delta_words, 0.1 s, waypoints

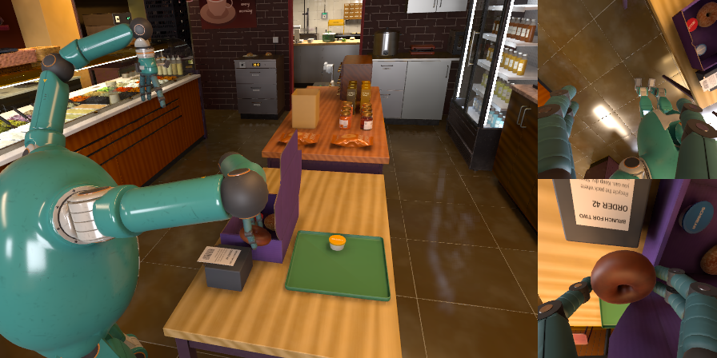R -65 609 901, 21 98 3, 6 -5 100, 74, tips 0 -51 145, 12 41 147, -12 40 146. L -423 284 1288, 0 100 0, 63 0 -78, 126, tips 0 75 145, 12 -74 147, -12 -74 147. Base. Camera 751, -2 43 90, 100 4 0

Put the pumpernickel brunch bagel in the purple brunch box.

R right 17 up 5 away 76 tipnear 1 cw 6 tipright 10 close 4t500503500i500498500m500498500 L down 1 tipright 1 B500500500
